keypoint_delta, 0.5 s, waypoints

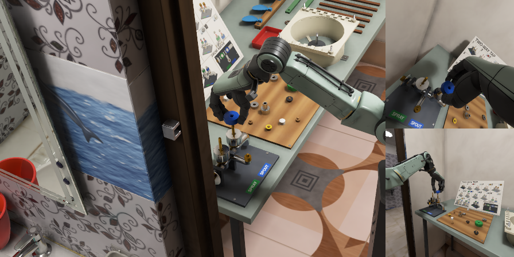R -18 1175 1284, 0 100 0, -85 0 53, 34, tips 20 28 149, 31 82 150, 8 81 150, -13 51 67. Camera 1347, -7 68 73, 99 10 0

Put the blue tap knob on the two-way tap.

R501504499487500509512500493t500512497i499495499m500494498r500500500
